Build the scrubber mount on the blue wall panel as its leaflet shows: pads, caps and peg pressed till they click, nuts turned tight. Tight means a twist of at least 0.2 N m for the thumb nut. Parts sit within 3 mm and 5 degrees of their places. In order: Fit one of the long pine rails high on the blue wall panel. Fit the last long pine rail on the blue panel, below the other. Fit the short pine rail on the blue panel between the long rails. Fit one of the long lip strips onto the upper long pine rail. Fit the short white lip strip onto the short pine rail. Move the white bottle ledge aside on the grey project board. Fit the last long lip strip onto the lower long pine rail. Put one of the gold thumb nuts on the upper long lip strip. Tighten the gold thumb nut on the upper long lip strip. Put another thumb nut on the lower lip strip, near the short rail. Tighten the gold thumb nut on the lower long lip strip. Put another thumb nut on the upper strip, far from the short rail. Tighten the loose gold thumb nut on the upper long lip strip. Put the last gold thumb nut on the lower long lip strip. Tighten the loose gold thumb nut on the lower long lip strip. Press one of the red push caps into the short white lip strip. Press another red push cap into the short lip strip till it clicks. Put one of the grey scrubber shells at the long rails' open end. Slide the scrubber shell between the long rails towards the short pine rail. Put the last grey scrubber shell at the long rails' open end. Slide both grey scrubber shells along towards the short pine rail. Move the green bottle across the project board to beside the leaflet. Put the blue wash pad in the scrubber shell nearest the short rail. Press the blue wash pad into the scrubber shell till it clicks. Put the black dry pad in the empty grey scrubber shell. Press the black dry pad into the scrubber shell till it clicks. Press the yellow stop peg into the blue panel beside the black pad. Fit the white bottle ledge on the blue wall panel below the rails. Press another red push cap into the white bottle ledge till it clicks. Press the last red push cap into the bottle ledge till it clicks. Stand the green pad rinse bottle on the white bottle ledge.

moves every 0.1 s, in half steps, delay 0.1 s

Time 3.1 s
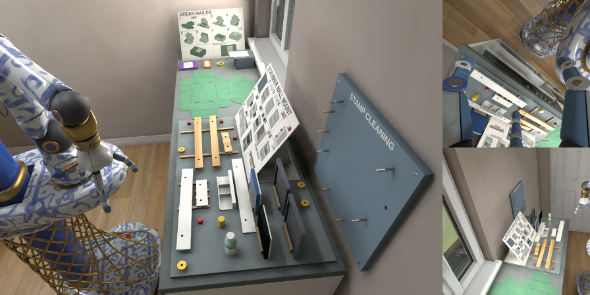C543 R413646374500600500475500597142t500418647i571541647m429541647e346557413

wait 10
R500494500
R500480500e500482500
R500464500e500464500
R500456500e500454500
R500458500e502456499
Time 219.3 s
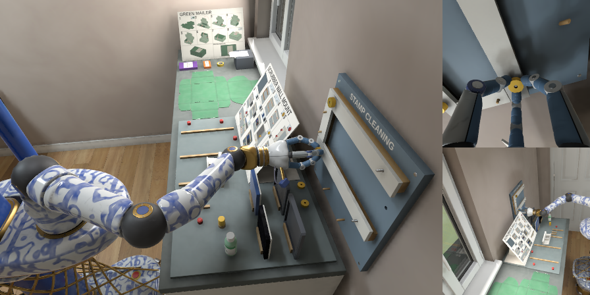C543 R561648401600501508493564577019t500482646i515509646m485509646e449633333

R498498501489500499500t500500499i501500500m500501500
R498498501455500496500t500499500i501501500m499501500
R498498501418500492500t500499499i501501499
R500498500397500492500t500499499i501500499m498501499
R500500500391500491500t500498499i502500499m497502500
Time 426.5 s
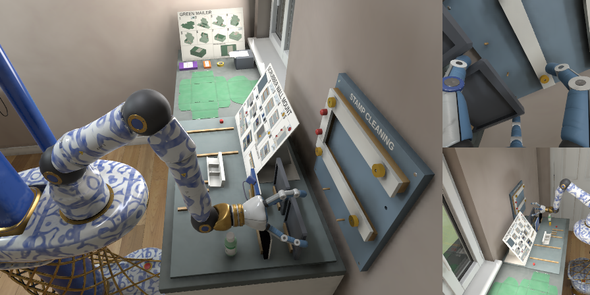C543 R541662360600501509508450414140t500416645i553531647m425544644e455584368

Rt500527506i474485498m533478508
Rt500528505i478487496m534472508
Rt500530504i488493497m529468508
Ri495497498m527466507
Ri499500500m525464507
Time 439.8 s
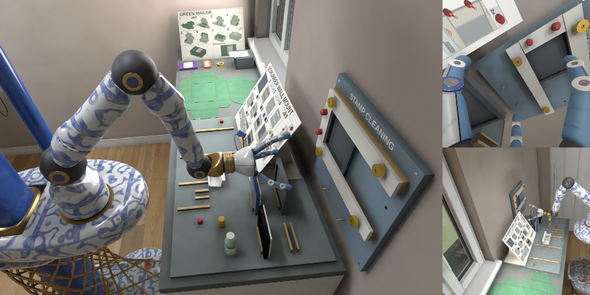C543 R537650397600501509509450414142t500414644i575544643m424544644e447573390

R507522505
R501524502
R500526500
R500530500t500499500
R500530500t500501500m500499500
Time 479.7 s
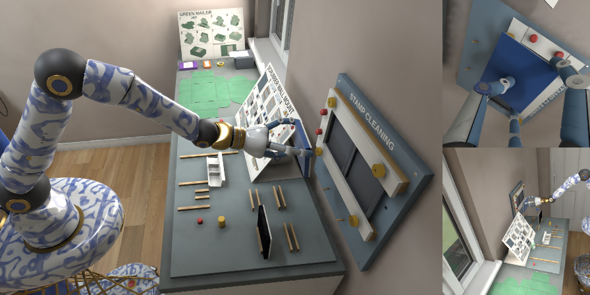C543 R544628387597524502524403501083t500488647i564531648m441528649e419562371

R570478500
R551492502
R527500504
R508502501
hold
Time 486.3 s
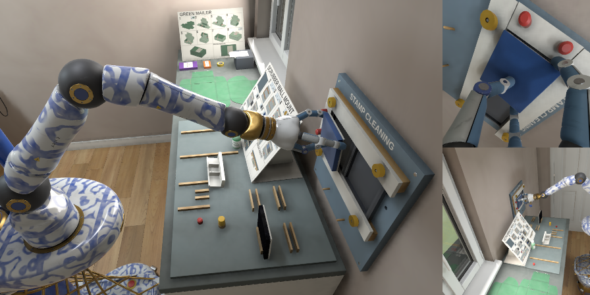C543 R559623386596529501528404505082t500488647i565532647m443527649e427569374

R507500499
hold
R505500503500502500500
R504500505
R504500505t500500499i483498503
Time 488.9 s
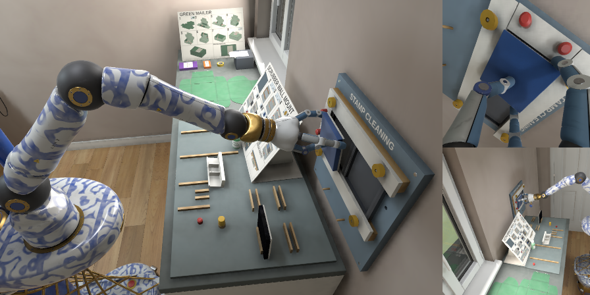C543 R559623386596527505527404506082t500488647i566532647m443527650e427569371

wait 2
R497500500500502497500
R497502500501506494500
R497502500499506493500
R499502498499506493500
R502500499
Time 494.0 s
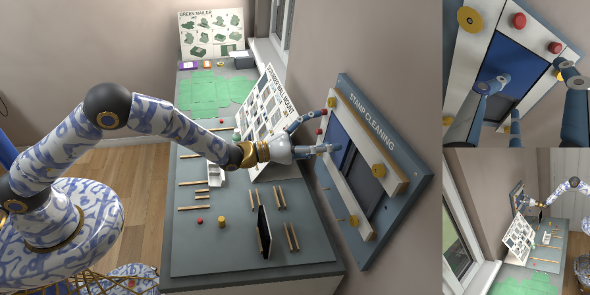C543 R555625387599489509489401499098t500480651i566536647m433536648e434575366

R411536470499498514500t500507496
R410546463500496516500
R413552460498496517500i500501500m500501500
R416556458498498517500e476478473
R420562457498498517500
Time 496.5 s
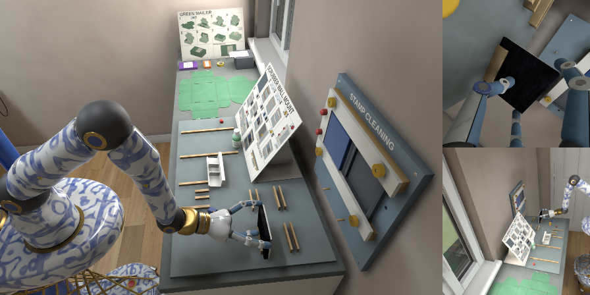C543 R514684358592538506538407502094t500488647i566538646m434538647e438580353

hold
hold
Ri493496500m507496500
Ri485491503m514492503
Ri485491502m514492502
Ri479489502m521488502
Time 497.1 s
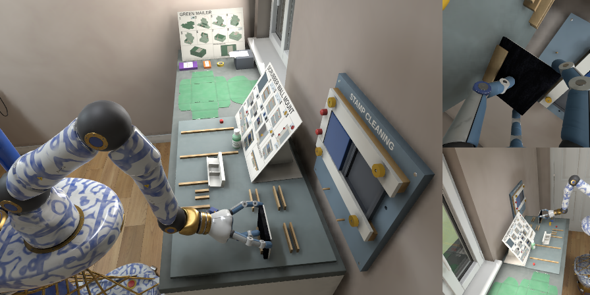C543 R515684358592538506538407502087t500488647i562535647m438535647e438580353

Ri477489502m523489502
Ri478491502
Rm522492502
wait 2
R500486500
R500468500
R500450500
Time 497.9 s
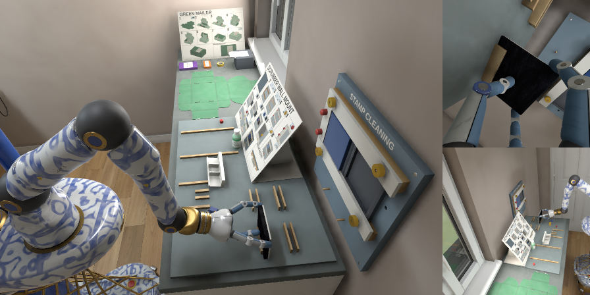C543 R515682358592538506538407502083t500488647i561530647m439530648e436578354

R502442499499500498500
R513426497499500496500
R525412495501502494500
R535404492502502493500
R544404490501502492500
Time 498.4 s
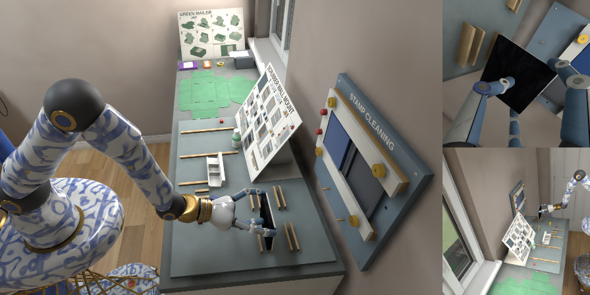C543 R517666357593536506536407502082t500488647i561529648m439529648e427568354

R552408491499502493500
R558410491499504493500
R562414490501504492500
R568418488501502492500
R575424490501502492500
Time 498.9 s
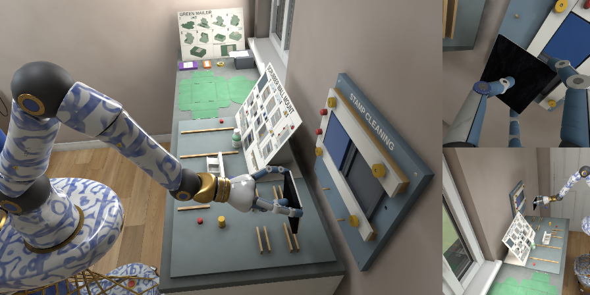C543 R532641355596529503529404501082t500488647i561529648m439529648e418561354

R579430492501502492500
R584444498501502492500
R584460498501502494500
R571478501501502494500
R551492502
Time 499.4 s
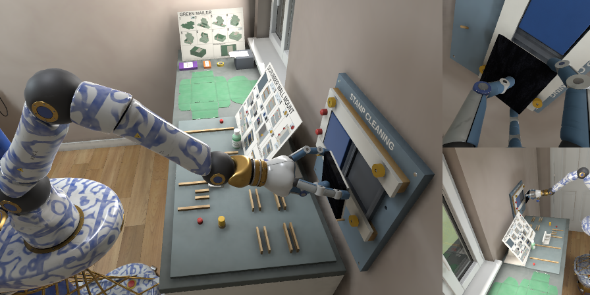C543 R553625353597524502524403500082t500488646i561529648m439529648e424565354

R525498502
R507500502
R498500501500500500500
R500502500
hold
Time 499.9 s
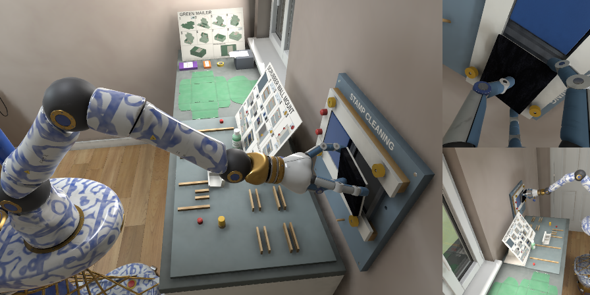C543 R560624354598522502522402500082t500488646i561529648m439529648e428569354

hold
R507498502500500503500
R514496504501502504500
R514496504
R510498502
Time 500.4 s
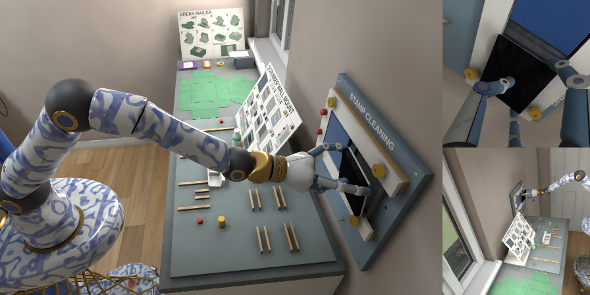C543 R562624354597524501524403499082t500488646i561529648m439529648e429570355

R506498501498500501500
R503500503
R498500504500500500500
R498500504
R501498502500496500500
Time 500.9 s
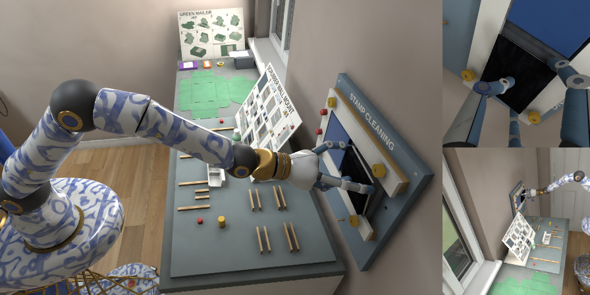C543 R563624355597525501525403499082t500488646i561529648m439529648e430570356

R503500497500492500500
R503500495500492500500
R503498495500492500500
R503498497
R503498497
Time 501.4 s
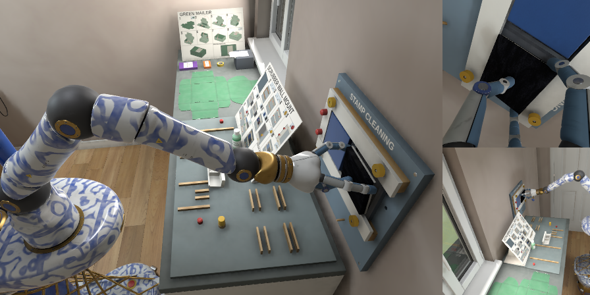C543 R564624354597525506525403501082t500488647i561529648m438529648e430571350

hold
R503500500
hold
hold
hold
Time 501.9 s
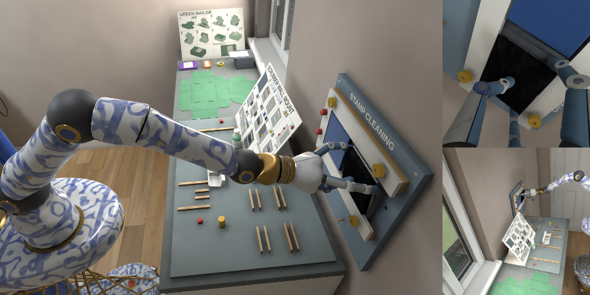C543 R565624354597525507525403501082t500488646i561529648m438529648e431572350

R493498501
R487498500500502500500
R483498498
R486498499502502499500
R492500499
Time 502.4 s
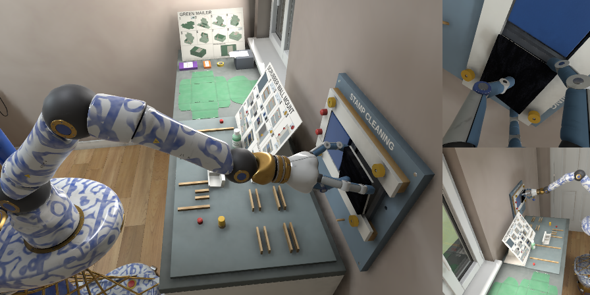C543 R562623354597524506524403500082t500488646i561528648m438529648e429570351

hold
hold
hold
R503498500498506501500
R506498501498510501500
R507498502
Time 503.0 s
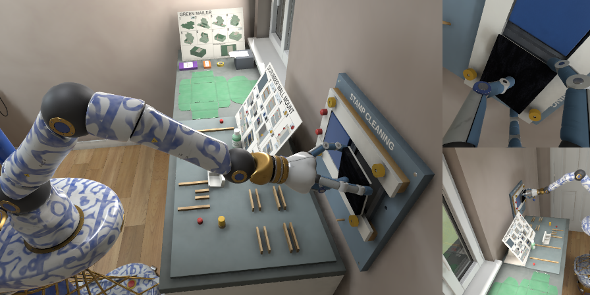C543 R562623354597525504525403500082t500488646i561528648m438529648e429569352

R508498501
R506498501500502500500
R503500503
R499500506
hold
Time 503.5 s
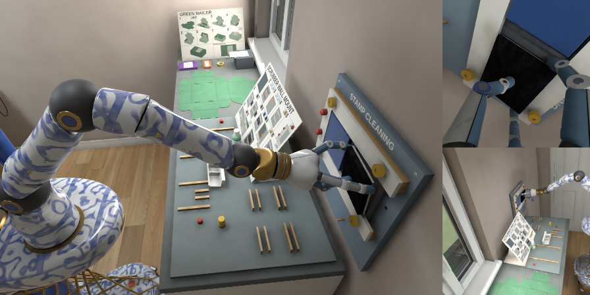C543 R563623355597525501525403499082t500488646i561528648m438529648e430570355

R501500502500496500500
R502500499500492500500
R503500495500490500500
R503498495500492500500
R503498497
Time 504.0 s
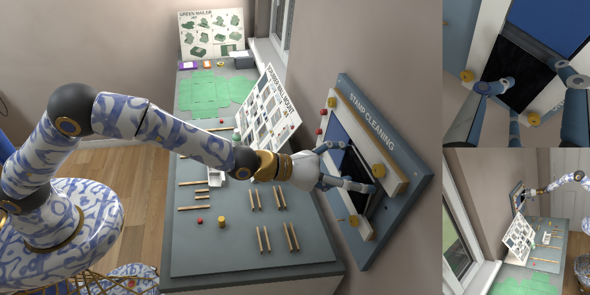C543 R564624355597525505525403501082t500488646i561528648m438529648e430571352

R502498499
R502498499
R503500500
hold
hold
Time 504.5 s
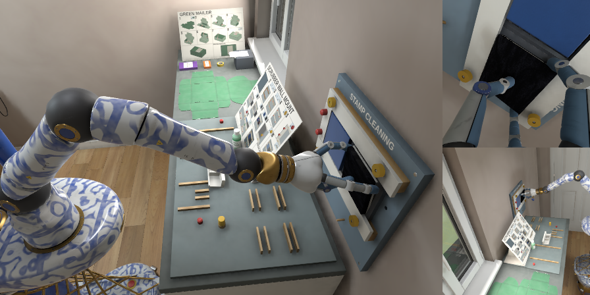C543 R565623355597525506525403501082t500488646i561528648m438529648e430572350

hold
R493498498
R489498499
R484498500500502500500
R487498500
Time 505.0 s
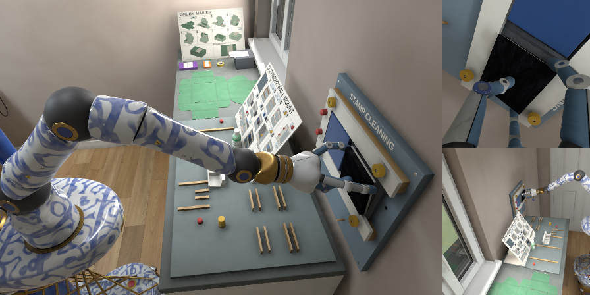C543 R563623354597525506525403501082t500488646i561528648m438529648e429570350

R492500499501502502500
hold
hold
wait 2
R503498500499504498500
R504498502499508498500
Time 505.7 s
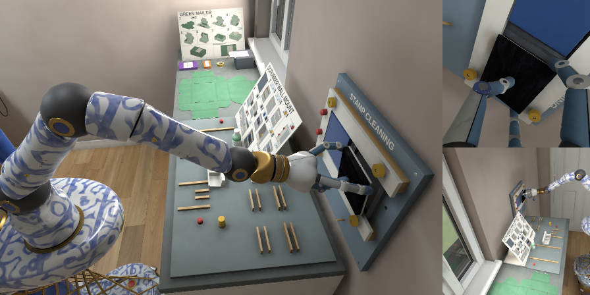C543 R562623354597526505526403500082t500488646i561528648m438529648e428569352

R507498502500508500500
R508498501
R506500501
R500502503
R498500504
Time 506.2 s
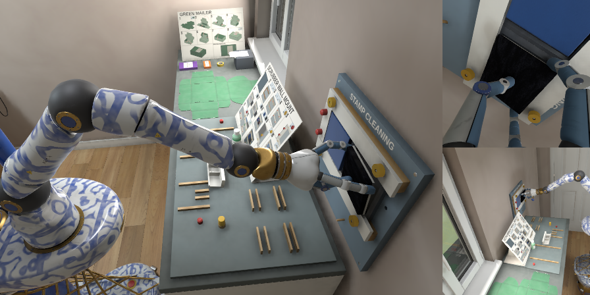C543 R563623354597526501526403499082t500488646i561528648m438529648e429570355

R498498504
R501500502500496500500
R503500497500492500500
R503500495500490500500
R503498497500492500500
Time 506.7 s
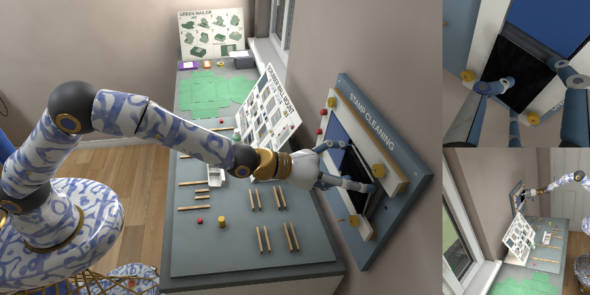C543 R563623355597526503526403500082t500488646i561528648m438529648e430570353

R503498497
R503498497
hold
R501500502
R501500502
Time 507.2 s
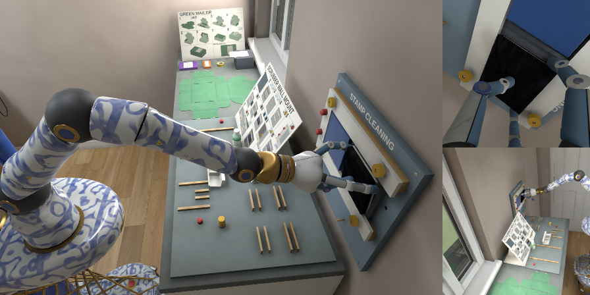C543 R564623354596526507526403501082t500488646i561528648m438529648e430571349

hold
R500498500
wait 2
R494498499
R489498499500502500500
R486498499
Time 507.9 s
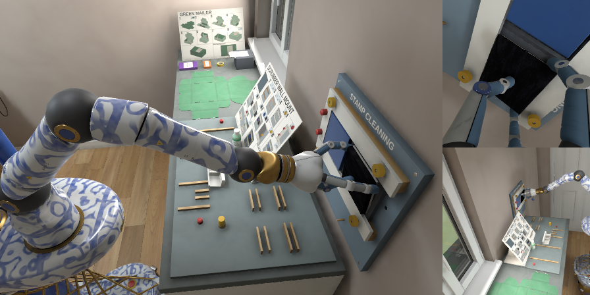C543 R564623354596526506526403501082t500488646i561528648m438529648e429571350

R486500499500502500500
R490502498
hold
hold
hold
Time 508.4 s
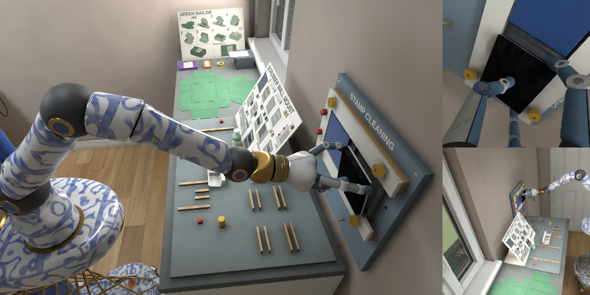C543 R562623354597526505526403500082t500488646i561528648m438529648e428569351

R503498500500506500500
R503498500502510499500
R503498503502508499500
R504496502500506500500
R506498501500504500500
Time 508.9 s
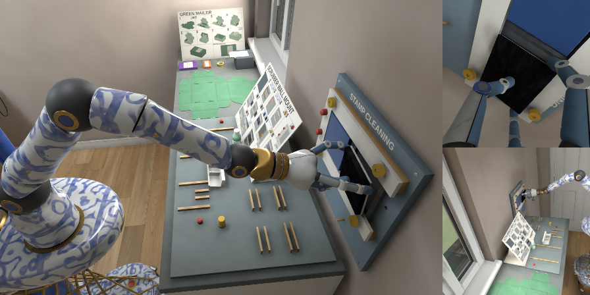C543 R562623354597525501525403498082t500488646i561528648m438529648e429569355

R507498502
R504500502500502500500
R501500502
R500500503
R500500503
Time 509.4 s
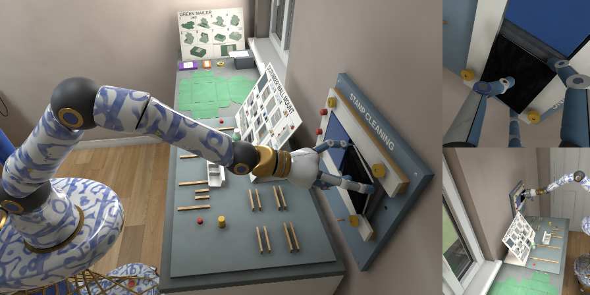C543 R563623355597525499525403498082t500488646i561528648m438529648e429570357

R500500503
hold
hold
hold
R502500499500494500500
R505498496500488500500
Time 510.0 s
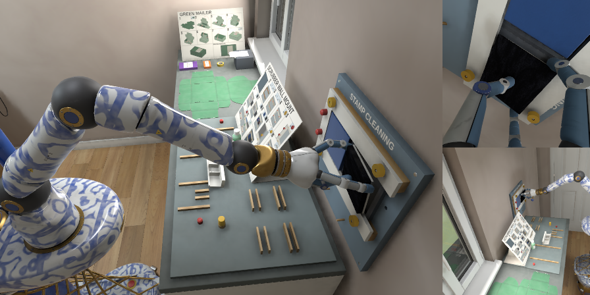C543 R563623355597525499525403498082t500488646i561528648m438529648e430570358

R508498494500488500500
R506498495500492500500
hold
hold
R500498500500498500500
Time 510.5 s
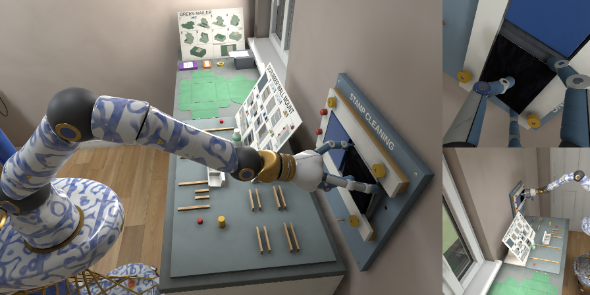C543 R565623355596526506526403500082t500488646i561528648m438529648e430571350

hold
hold
hold
hold
Ri506504500m494503500
Ri506503500m495503500
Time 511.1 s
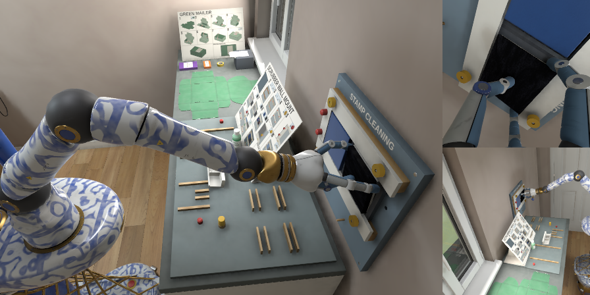C543 R565623355596526507526403500082t500488646i561528648m438529648e430572349

hold
Ri506504499m494504499
Ri504503499m497502499
Ri502502500m499501500
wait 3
R499502498501500492500
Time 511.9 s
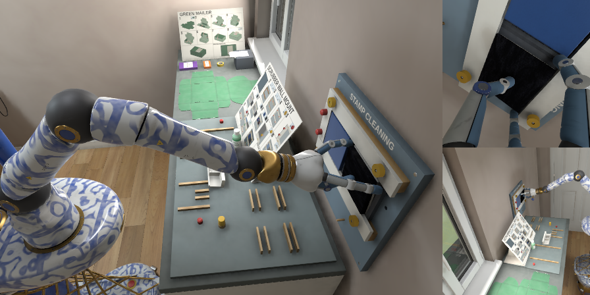C543 R565623355596526507526403500094t500488646i569533648m432533647e430572349

R502506499502500483500
R503510500501498473500i499501500m501502500
R504512499500498466500i498502499
R503510497501500463500i498503499m501503499
R504508499503500466500i499503499m501503499
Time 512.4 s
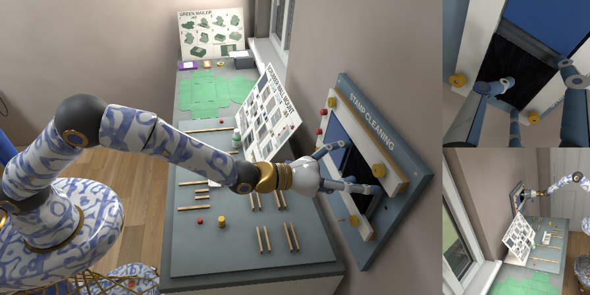C543 R565624355599508508508400500093t500488646i568534648m433535648e434575349

R508504501503500472500
R510502500501500479500t500499501
R508500501500500487500t500497502i500501500
Rt500495503
Rt500493504
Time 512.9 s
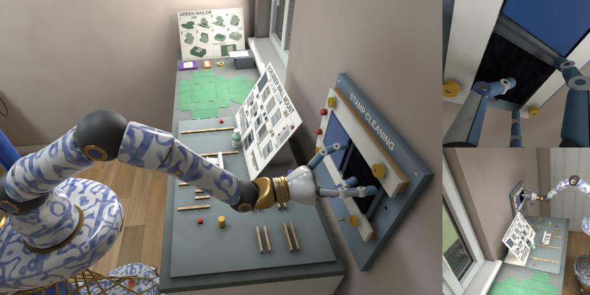C543 R566625354599487507487401498093t500490646i567537647m434538647e439583349

Rt500492505
R507498499t500486502i497499500m503499500
R493498498t500484500i492496500m508496500
R475500498500500500500i490495500m510495500
R451500497496502508500i490495500m510495500
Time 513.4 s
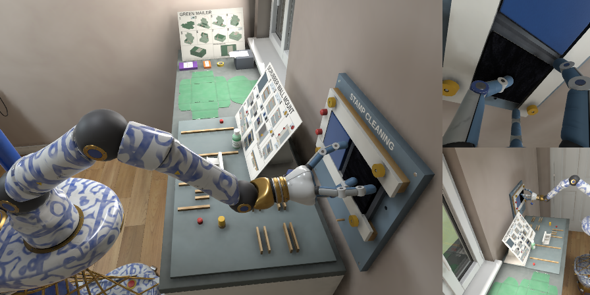C543 R565625354599487507487401498094t500481647i563536647m437536647e439582348

R435500499492502519500t500498500i490495500m510494500
R429508504490502529500i490494500m510494500
R425516507487502534500i490494500m510494500
R425520510485500536500i490494500m510494500
R429522512485500538500i490494500m510494500
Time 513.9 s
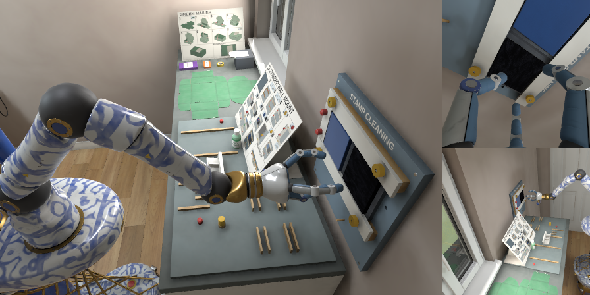C543 R547628355599508506508401507074t500473647i547527647m454527647e423565351

R435526515485500538500i490494500m510494500
R436528517485500538500i490494500m510494500
R440530516486498537500i489494500m511494500
R440532516486496537500i489494500m511494500
R442534517486496540500i489494500m510494500
